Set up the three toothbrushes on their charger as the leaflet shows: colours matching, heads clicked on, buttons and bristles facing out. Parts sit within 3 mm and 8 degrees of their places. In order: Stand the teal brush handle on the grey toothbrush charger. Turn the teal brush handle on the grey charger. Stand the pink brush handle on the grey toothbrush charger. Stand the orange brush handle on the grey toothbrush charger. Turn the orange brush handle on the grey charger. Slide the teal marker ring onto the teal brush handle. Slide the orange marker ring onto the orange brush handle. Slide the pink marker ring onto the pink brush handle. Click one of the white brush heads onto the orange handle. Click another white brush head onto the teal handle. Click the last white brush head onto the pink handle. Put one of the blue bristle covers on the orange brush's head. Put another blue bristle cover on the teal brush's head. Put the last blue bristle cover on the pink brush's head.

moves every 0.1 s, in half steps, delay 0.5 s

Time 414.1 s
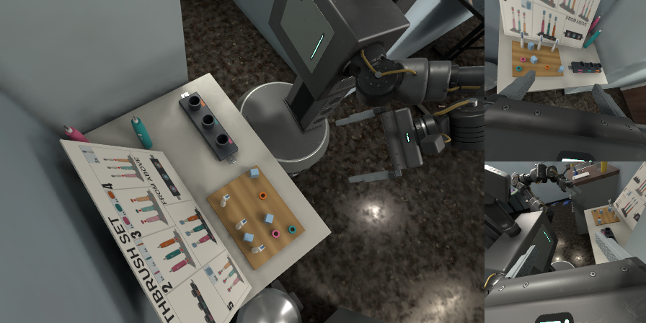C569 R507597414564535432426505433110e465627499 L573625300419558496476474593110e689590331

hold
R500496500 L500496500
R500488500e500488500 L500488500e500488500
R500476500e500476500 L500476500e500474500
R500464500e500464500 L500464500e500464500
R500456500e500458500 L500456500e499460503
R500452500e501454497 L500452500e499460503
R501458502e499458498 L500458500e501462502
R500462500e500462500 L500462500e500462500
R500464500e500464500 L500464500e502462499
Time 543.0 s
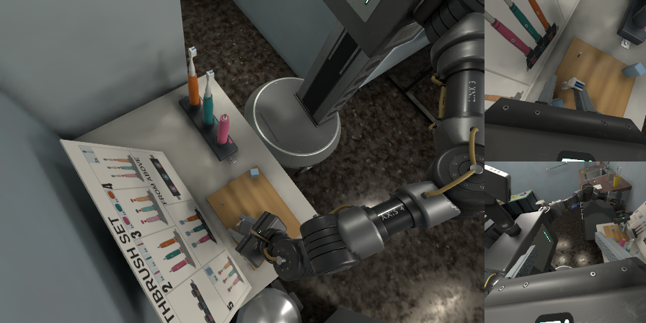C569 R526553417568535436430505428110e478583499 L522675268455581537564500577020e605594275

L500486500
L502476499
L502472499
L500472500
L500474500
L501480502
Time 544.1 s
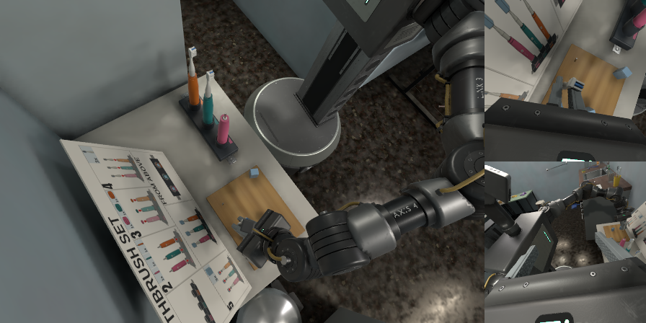C569 R526553417568535436430505428110e478583499 L522667268455581537564500577012e607589275

L496456550e520466498
L495442569500502500500e525470495
L494434576e524468498
L494430579500502500500e514468501
L495432581e513468502
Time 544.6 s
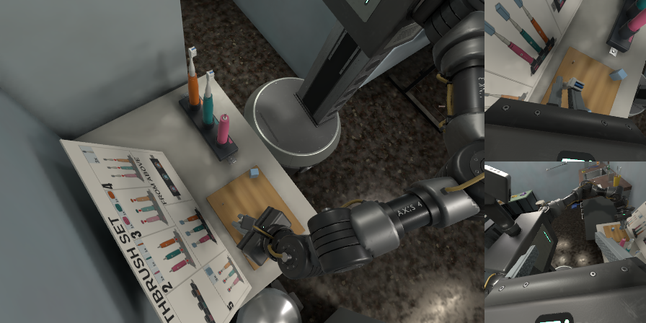C569 R526553417568535436430505428110e478583499 L521664271455581537564500577012e608587275

L493430582
L493432582
L491432578500502500500
L495442569
L495452560
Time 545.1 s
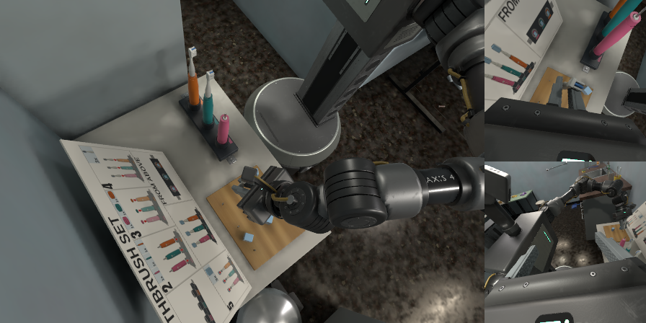C569 R526553417568535436430505428110e478583499 L520648289455581537565501576012e613580275

L493468550
L489480543
L487492539
L486500533
L492504518
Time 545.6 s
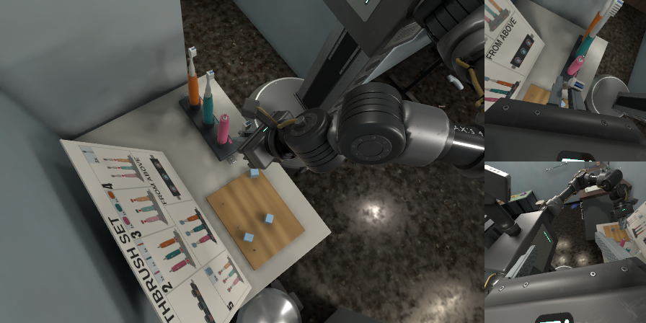C569 R526553417568535436430505428110e478583499 L518631310456582537565501576012e612571276

L498502505501500502500
hold
hold
hold
hold
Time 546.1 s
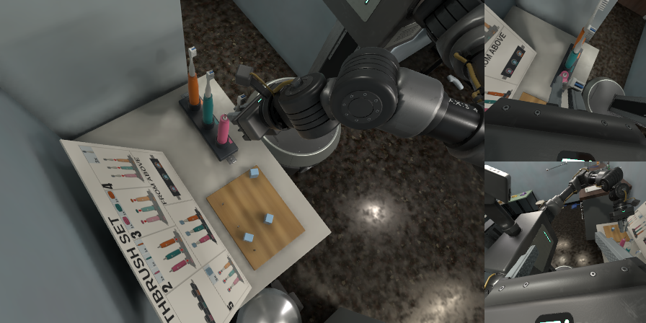C569 R526553417568535436430505428110e478583499 L515627321456582537565500576012e607568279

L491500509
L482502517
L477504520
L477504517
L485508510
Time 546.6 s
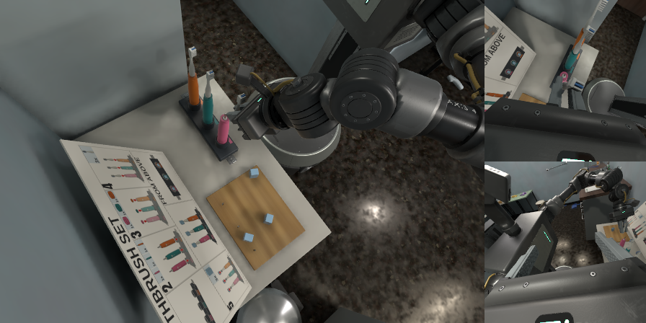C569 R526553417568535436430505428110e478583499 L515627321455581538565501576012e607569278

L494514506
L499516503
L500516500
L500520500
L500522500
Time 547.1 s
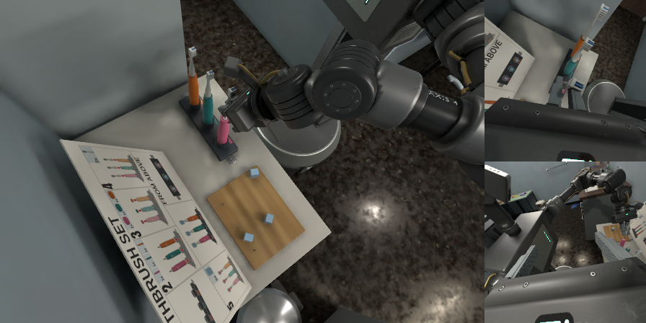C569 R526553417568535436430505428110e478583499 L510629325455581538565500576012e601569280

L502520499e498500501
L502520499e498500501
L500518500e496508500
L500522500
hold
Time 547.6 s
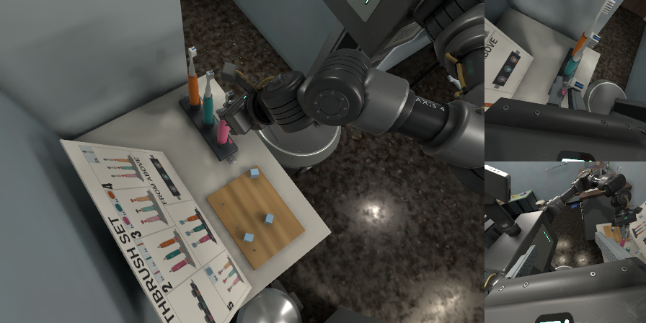C569 R526553417568535436430505428110e478583499 L510633325455581538565501576012e601572280

hold
L502506499
L502500499
L500494500
L500490500
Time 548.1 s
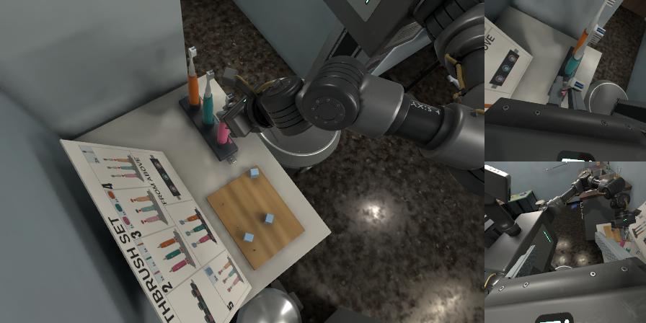C569 R526553417568535436430505428110e478583499 L510636325454581538565501576012e601573280

L501490502
hold
L500498500
hold
hold
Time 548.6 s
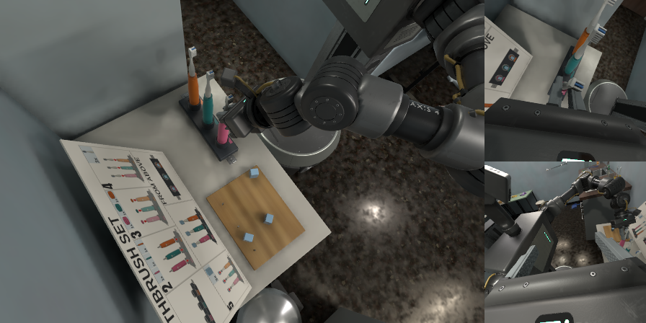C569 R526553417568535436430505428110e478583499 L510635325455581538565500576012e601572280

hold
L500502500
L500506500
L500506500
L500504500500500500519
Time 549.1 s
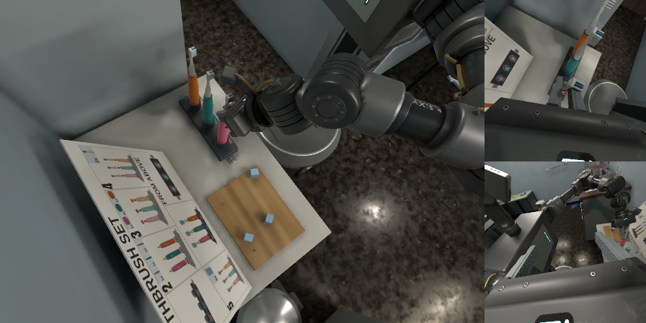C569 R526553417568535436430505428110e478583499 L510635325455581538565501576012e601571280

hold
hold
hold
hold
hold
L503498498
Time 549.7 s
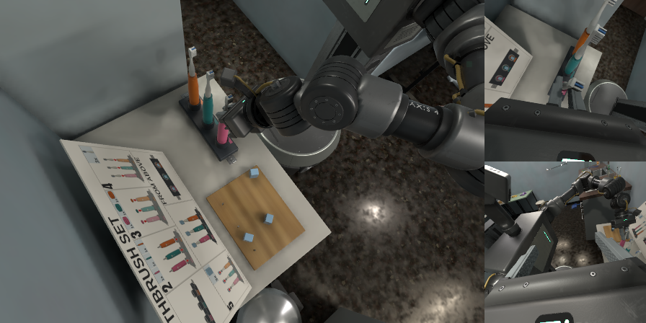C569 R526553417568535436430505428110e478583499 L510636325455581538565501576012e600572280

L515492490
L526488481500498500500
L536496471500490500500
L542512465500478500500
L543532462501462497500
L541546463501448497504
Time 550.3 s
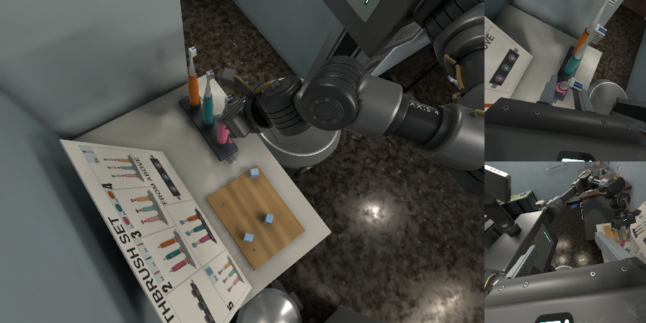C569 R526553417568535436430505428110e478583499 L510636325455581538565501576031e602572279

L540550464499442498500
L540548464499442498507e526516493
L540550464499440498500e519508494
L542550465500442500500
L540548469500454500500
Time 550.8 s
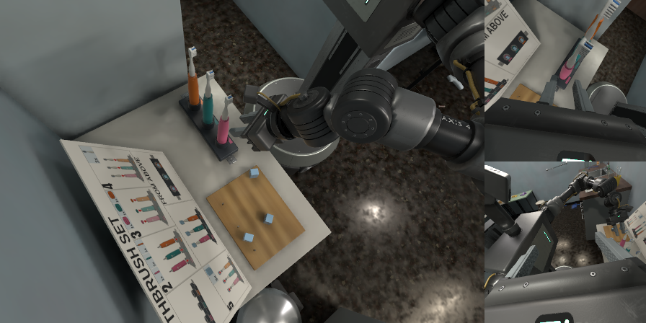C569 R526553417568535436430505428110e478583499 L521639316449581527546500589031e615576275

L529542475499470498500
L520540482499484498500
L510534490
L504522495
hold
